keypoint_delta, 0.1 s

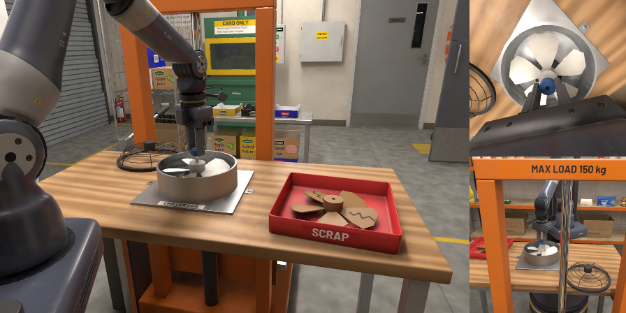R -110 260 820, 1 100 0, 67 0 -74, 30. Base. Camera 373, -1 33 95, 100 2 0

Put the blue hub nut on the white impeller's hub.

R500505500520501477480501521 B500500500
